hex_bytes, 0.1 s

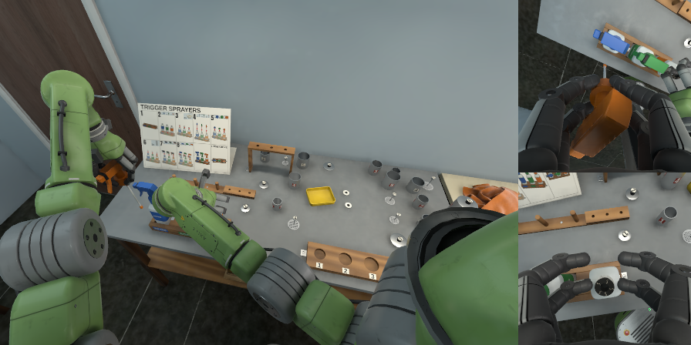R -152 659 465, 19 82 54, 95 0 -33, 30, tips 18 -23 131, 18 23 131, -18 23 130, -18 -23 131. L -380 497 430, 0 100 0, 98 0 20, 11, tips 19 13 146, 18 -14 146, -18 -14 145, -18 14 146. Base. Head -22 48. Camera 841, 0 74 67, 100 0 0

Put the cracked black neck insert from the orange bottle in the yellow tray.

7EA7F9801800800800C37800800800800800800800800800800800800800800800800800800FFF80080080080080080080080080C800800800800800800800800
